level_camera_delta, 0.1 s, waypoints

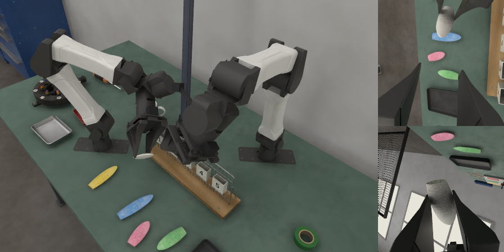R -129 627 556, 10 44 -89, 84 44 31, 33. L -32 521 495, -52 86 -1, 76 46 45, 57. Camera 1633, 1 68 73, 100 -1 0

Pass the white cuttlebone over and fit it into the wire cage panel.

R504492501493497502499 L479502521498513500500
